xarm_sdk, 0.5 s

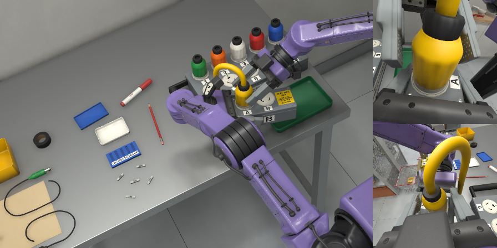R 566 111 225, 6 88 -47, 100 -6 1, 64. L 549 96 154, -34 -85 -39, -93 37 0, 79. Camera -245 575 1381, 57 -20 -80, -51 -84 -16
right.set_servo_cartesian([566.3, 110.5, 225.1, 178.5, -62.3, 87.6])
right.set_gripper_position(579)
left.set_servo_cartesian([549.1, 95.9, 154.1, 179.3, -66.8, -111.1])
left.set_gripper_position(718)

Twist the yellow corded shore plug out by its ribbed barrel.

right.set_servo_cartesian([565.9, 114.1, 223.0, 178.3, -62.4, 87.7])
right.set_gripper_position(217)
left.set_servo_cartesian([548.5, 95.8, 155.8, 179.6, -67.0, -111.4])
left.set_gripper_position(629)
